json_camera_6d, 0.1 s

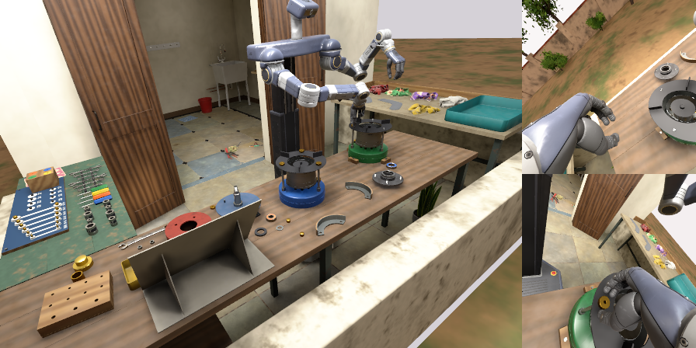R 526 -286 1656, 9 88 47, 20 -48 85, 32, tips 15 23 125, 24 71 126, 6 70 126, -10 41 66, -21 39 60. L 747 -550 1652, 8 88 47, -47 -38 80, 22, tips 15 -28 124, 24 -65 125, 6 -65 125, -10 -41 65, -22 -39 59. Base. Camera 782, -9 -88 -47
{"right": {"position": [0.526, -0.286, 1.656], "rotation": [-0.975, -0.019, 0.222, 0.203, -0.482, 0.852], "gripper": 0.032, "thumb": [0.015, 0.023, 0.125], "index": [0.024, 0.071, 0.126], "middle": [0.006, 0.070, 0.126], "ring": [-0.010, 0.041, 0.066], "little": [-0.021, 0.039, 0.060]}, "left": {"position": [0.747, -0.550, 1.652], "rotation": [-0.880, 0.286, -0.379, -0.467, -0.379, 0.798], "gripper": 0.022, "thumb": [0.015, -0.028, 0.124], "index": [0.024, -0.065, 0.125], "middle": [0.006, -0.065, 0.125], "ring": [-0.010, -0.041, 0.065], "little": [-0.022, -0.039, 0.059]}, "base": [0.000, 0.000, 0.000]}

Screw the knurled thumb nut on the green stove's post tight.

{"right": {"position": [0.526, -0.281, 1.658], "rotation": [-0.974, -0.020, 0.225, 0.207, -0.480, 0.853], "gripper": 0.032, "thumb": [0.015, 0.023, 0.125], "index": [0.024, 0.071, 0.126], "middle": [0.006, 0.071, 0.126], "ring": [-0.010, 0.041, 0.066], "little": [-0.021, 0.039, 0.059]}, "left": {"position": [0.746, -0.550, 1.652], "rotation": [-0.881, 0.286, -0.377, -0.466, -0.381, 0.799], "gripper": 0.022, "thumb": [0.015, -0.028, 0.124], "index": [0.024, -0.066, 0.125], "middle": [0.006, -0.065, 0.125], "ring": [-0.010, -0.041, 0.065], "little": [-0.021, -0.039, 0.059]}, "base": [0.000, 0.000, 0.000]}
